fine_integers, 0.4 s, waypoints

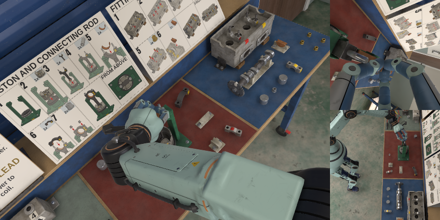R 650 -12 260, 53 -62 -58, -2 -69 72, 0, tips 0 -9 146, 5 2 144, -8 4 144. Base. Camera 269 167 863, 49 -27 -83, -69 -71 -17
65037,-1164,26006,22568,2518,6606,0,0,-905,14602,452,220,14444,-794,351,14356,0,0,0

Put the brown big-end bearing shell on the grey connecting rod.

65137,-1295,24956,22696,2527,6729,155,0,947,13452,-245,-1229,13645,-176,-434,13850,3,2,0
